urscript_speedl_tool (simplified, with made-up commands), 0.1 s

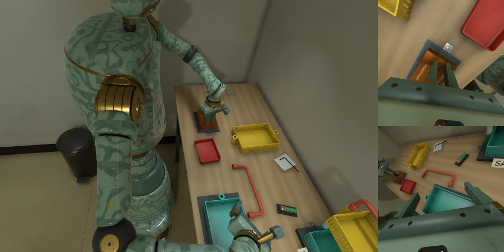R 243 684 255, 41 61 68, 68 29 -67, 110. L 160 802 793, 0 100 -1, -87 -1 -48, 17. Base. Camera 861, 5 73 68, 100 -7 0

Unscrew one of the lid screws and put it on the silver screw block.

right: speedl(in_tool([0.000, 0.000, 0.000, 0.00, 0.00, 0.00]), a=5)
right: rq_move(0)
left: speedl(in_tool([-0.013, -0.003, 0.012, 0.00, 0.03, 1.88]), a=5)
left: rq_move(216)
set_base([0.000, 0.000, 0.00])
